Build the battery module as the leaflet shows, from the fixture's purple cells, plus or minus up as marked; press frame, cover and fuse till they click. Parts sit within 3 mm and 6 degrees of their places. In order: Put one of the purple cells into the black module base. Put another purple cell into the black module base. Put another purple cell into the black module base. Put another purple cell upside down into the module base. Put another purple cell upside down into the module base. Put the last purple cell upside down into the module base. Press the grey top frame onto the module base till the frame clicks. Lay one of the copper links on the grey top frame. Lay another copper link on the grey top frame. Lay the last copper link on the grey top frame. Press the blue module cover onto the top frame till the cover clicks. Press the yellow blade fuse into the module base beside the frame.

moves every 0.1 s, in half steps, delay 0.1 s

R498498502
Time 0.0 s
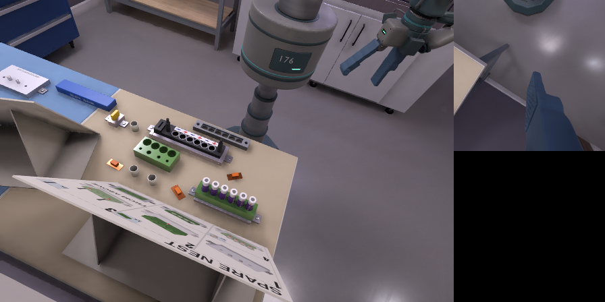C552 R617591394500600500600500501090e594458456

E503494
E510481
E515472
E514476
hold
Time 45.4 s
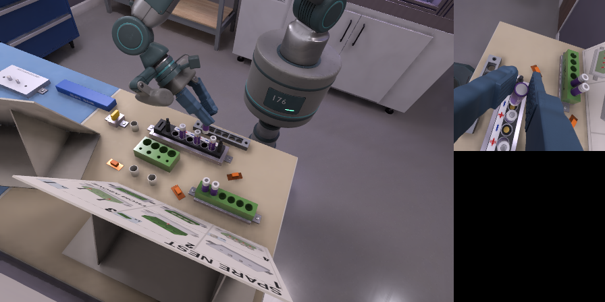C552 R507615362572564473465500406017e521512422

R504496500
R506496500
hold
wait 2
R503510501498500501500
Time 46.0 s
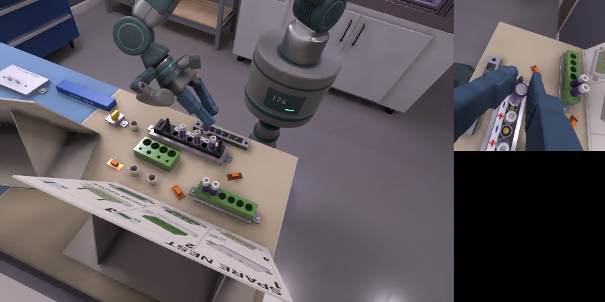C552 R508615362572564473465500406017e521512422

R503526501496500501500
R503544501
R503552501
R503552501501500502500
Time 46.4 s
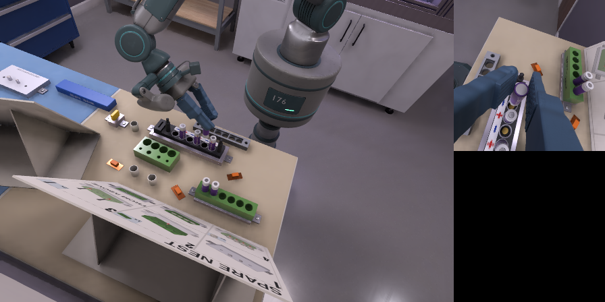C552 R508621362571564472465498406017e519515421

R503544501
R503532503
R503524503
R503516501
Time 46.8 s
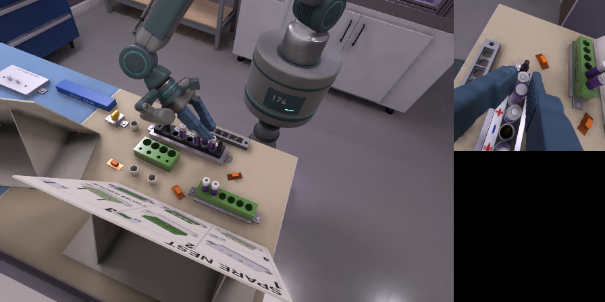C552 R508631362571565472465498406017e516520419

R503510501
hold
hold
hold
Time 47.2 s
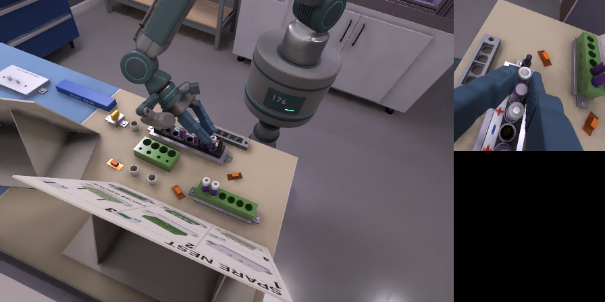C552 R508634362571565472465498406017e515522418

R503498501500500500510
R503498501500500500508
hold
hold
R503490501
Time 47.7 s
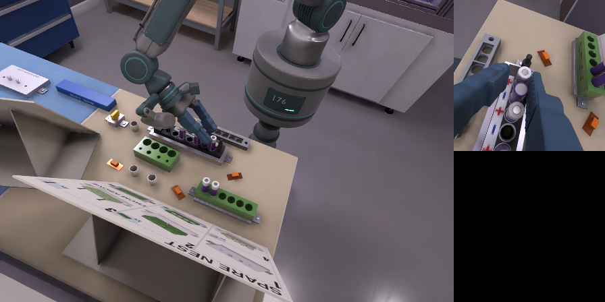C552 R508634362571565472465498406027e515522418

R502476499
R501458497501500502504
R502442495502500506500
R506448487506500515500
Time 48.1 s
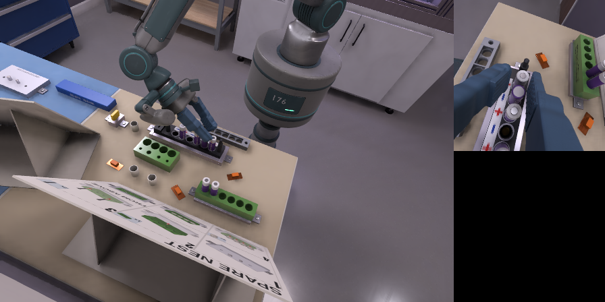C552 R508630361571565472465498406026e516520419

R509472478509500524500
R512494470512500532500
R511502468513500536500
R510500469514500537500
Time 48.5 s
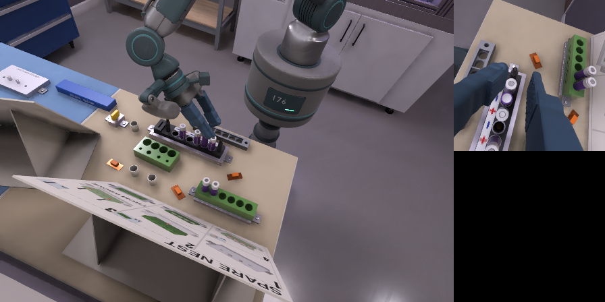C552 R509623357559577476465498406029e525510418

R510498469513500536500
R510496469513500536500
R510496469514502537500
R510494469514502537500
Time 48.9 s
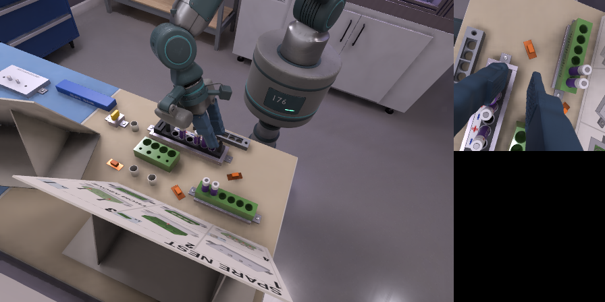C552 R511624350537591485466498406029e536504414

R509490469514500536500
R507490469514500535500
R508488471514500537500
R510488470514500537500
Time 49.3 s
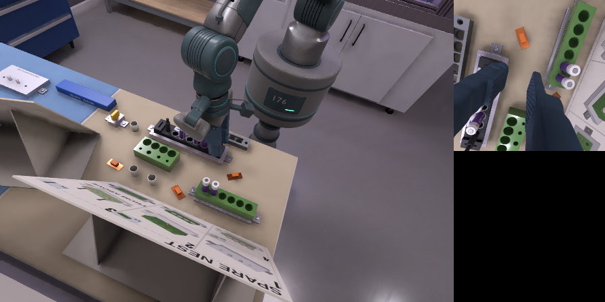C552 R512623343512599494465499406029e547501410

R509488469514500537500
R510490470515502535500
R510490470513502536500
R508492471514500537500
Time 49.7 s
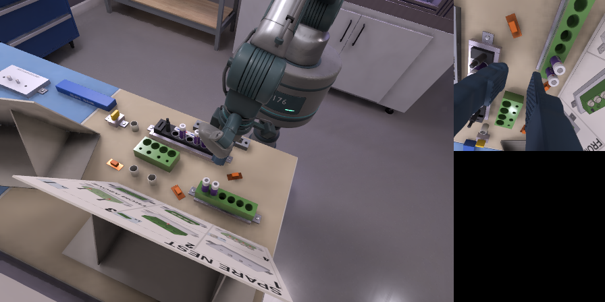C552 R514621336486599505465499406029e556502404

R508496471514500537500
R508500471514500536500
R508504471514500536500
R507506474514500537500
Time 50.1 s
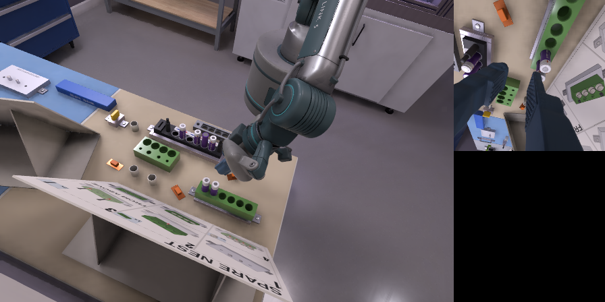C552 R516620330461591514465500406029e564507395

R509510473514500537500
R509512473513500536500
R507512474515500535500
R505516479511500530500
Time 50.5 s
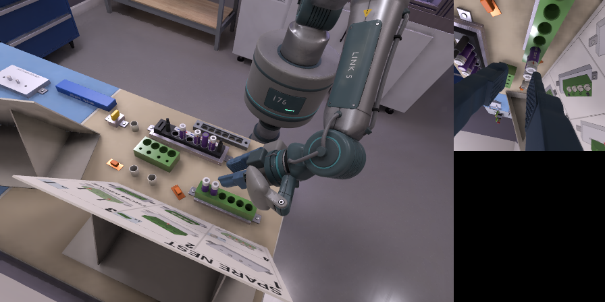C552 R517623323439576523465500406029e571518385

R502524489507500519500
R500522500
hold
R501500502
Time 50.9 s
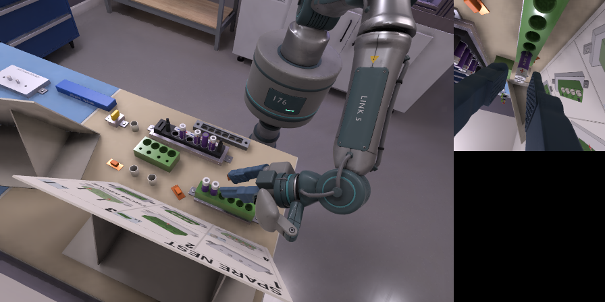C552 R518627320428564527465500407029e574528378

hold
hold
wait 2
R497498503
hold
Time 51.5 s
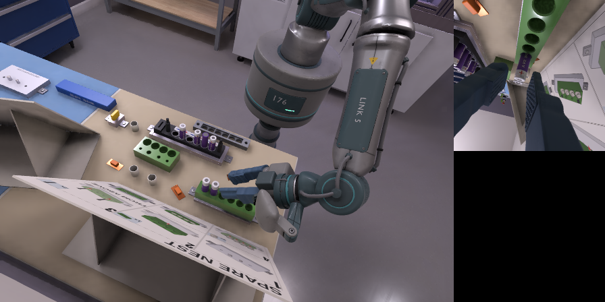C552 R518628320428564527465500406029e574528378

hold
hold
R496506506
R488514508
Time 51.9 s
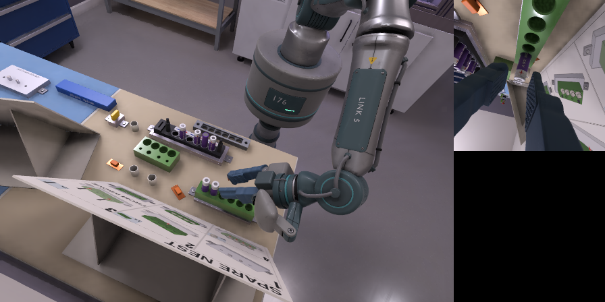C552 R518628320428564527465500406029e574528378

R479526514
R475532515498500501500
R481528513
R490516508500500500483
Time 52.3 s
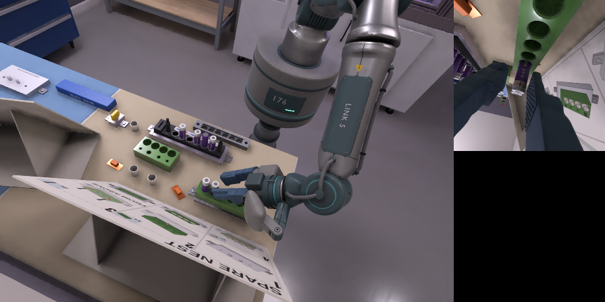C552 R513634322428564527465500406029e571530377

R498504505
R499498504
hold
hold
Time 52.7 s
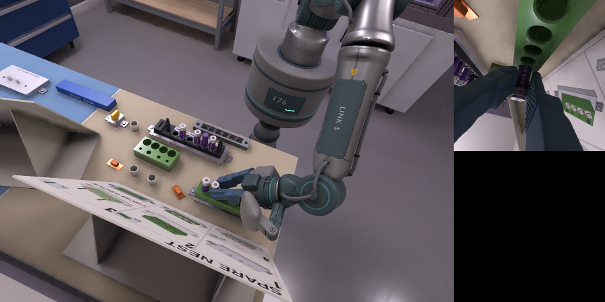C552 R513636323428564527465500406016e570531376

hold
R501496504500500500494
hold
hold
R501486504
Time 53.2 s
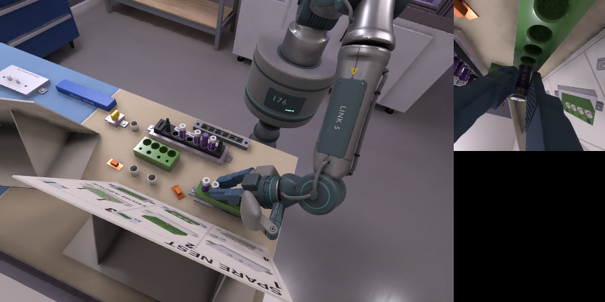C552 R513635323428564527465500406016e570531377

R501472504
R501454504499500498500
R503446503498500494500
R508452499494500485500
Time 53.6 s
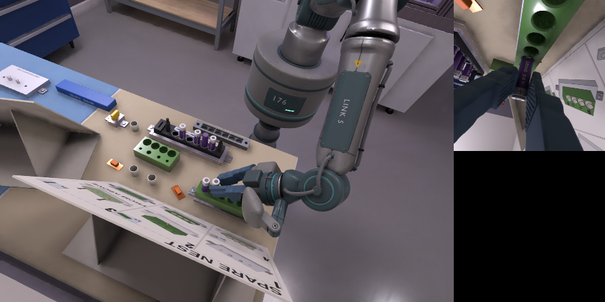C552 R513631323428565526465499406016e571528378

R513468495491500476500
R515480494489500470500
R518488496487500466500
R519490495487500464500
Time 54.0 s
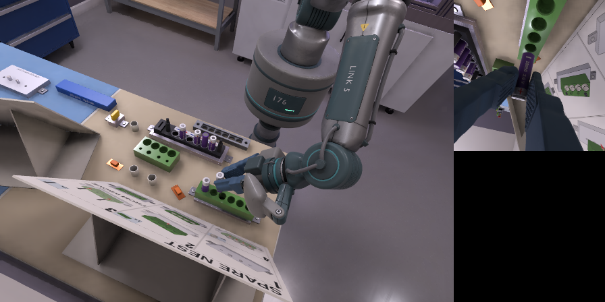C552 R515624322439576522465500406016e569519384

R519492495486502463500
R521496494486502463500
R523500493486500463500
R523504493484500463500
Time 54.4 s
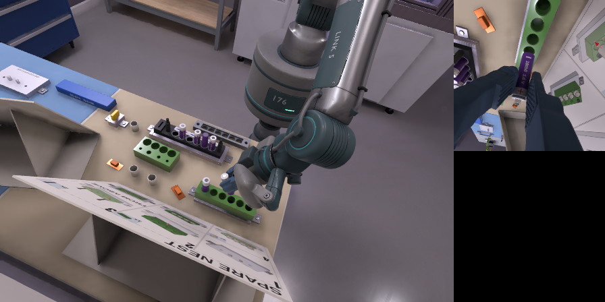C552 R519623320462591515464500407016e565513389

R523504493484500463500
R524506495486500465500
R525506492486500465500
R523508493486500463500
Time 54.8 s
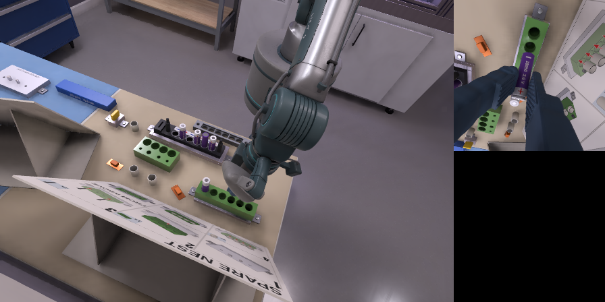C552 R524624319486599505465500407016e560511393

R521508494486500463500
R520510497486500463500
R520512497486500463500
R520514497486500463500
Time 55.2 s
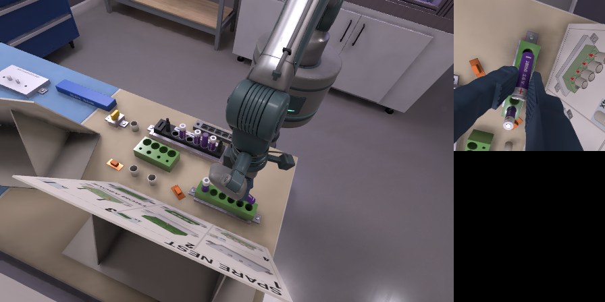C552 R529626317513599495464500407016e553512395

R520512496486500463500
R518512497486500463500
R518514497486500463500
R516514496486500465500
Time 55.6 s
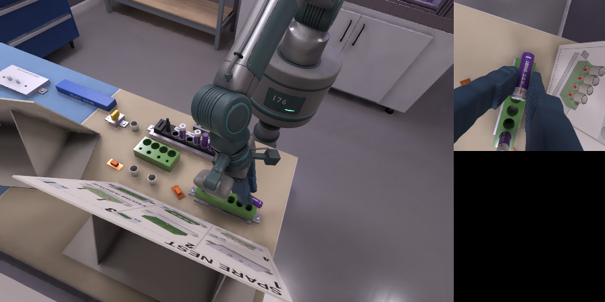C552 R532629315538591485465500407016e545517395

R516514496487500466500
R513514499490500474500
R509516501494500485500
R505510502
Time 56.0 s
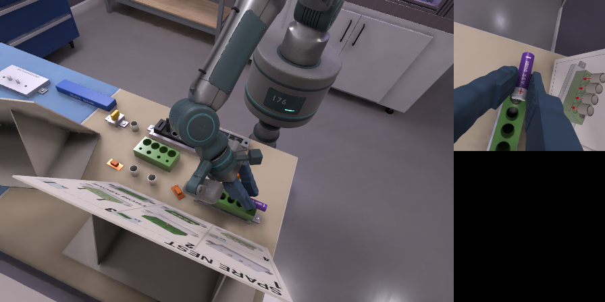C552 R535633314558578478465500406016e538525393

hold
hold
hold
hold
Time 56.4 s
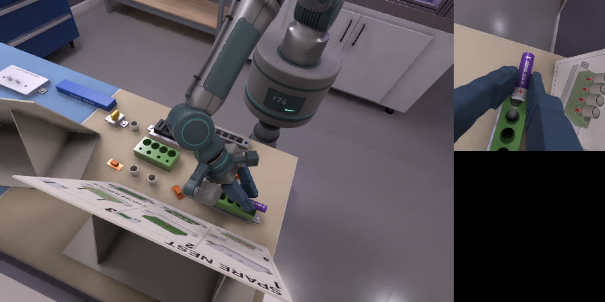C552 R535634315560577478465500406016e537526393

hold
R504496500
R506496500
hold
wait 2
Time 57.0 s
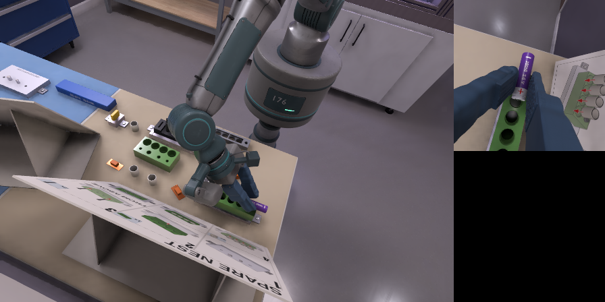C552 R536634314560577478465500406016e537526393

R503500503
R503502503500502500500
R503506501
R501508502500502500500
R503508501500502500500
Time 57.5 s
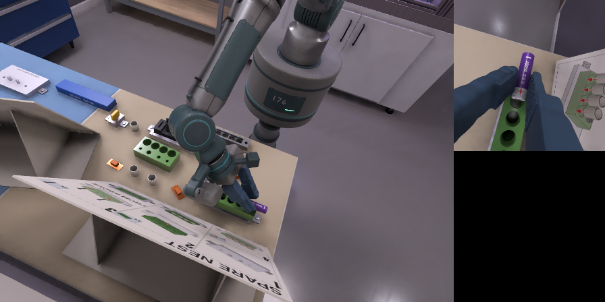C552 R536636314560577477464500407016e537526393

R503506501498502501500
hold
R503498501500502500510
R503496501500500500507
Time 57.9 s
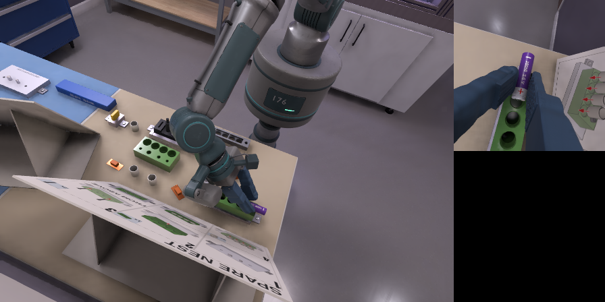C552 R536637314560577476463500407016e537527392

R503496503500500500500
hold
hold
R503496501502500506500
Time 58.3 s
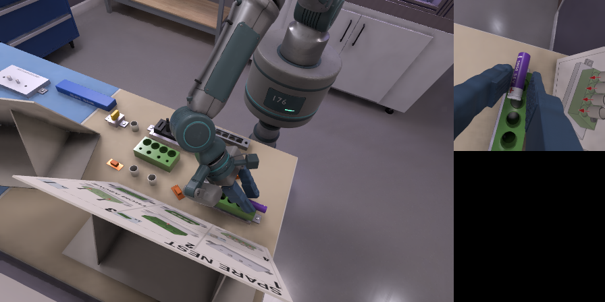C552 R536637314560577476462500407023e537527392

R503496501506500515507
R504492498510500524500
R506492500511498532500
R508492499513498536500
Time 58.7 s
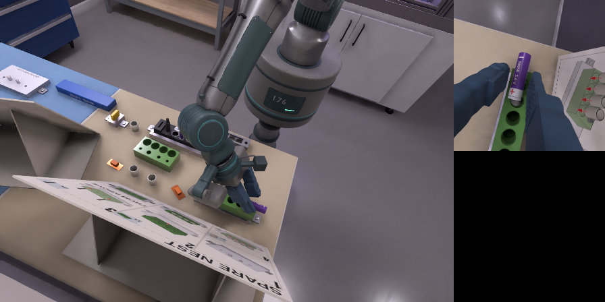C552 R536636314550584480463500407030e540524392

R512496497515500537500
R514496497515500537500
R514498497515500537500
R514496497515500537500
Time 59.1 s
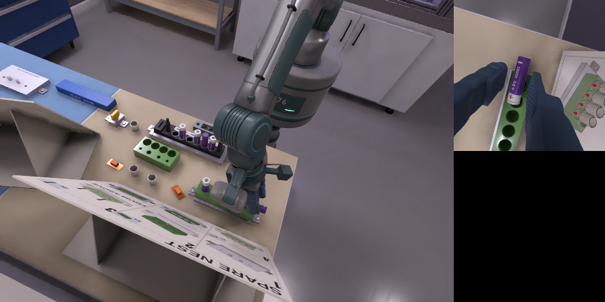C552 R538636313526596489463500407030e551518391

R514498497515498537500
R514498497515498537500
R514498499515500537500
R514498499515500537500
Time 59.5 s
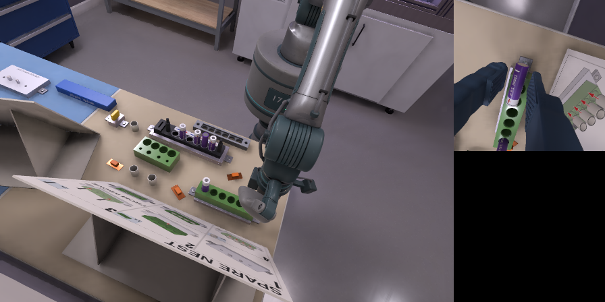C552 R541636312500600500464500407030e561516388

R513496499515500537500
R512498497515500537500
R512498497515500537500
R512498497515498537500
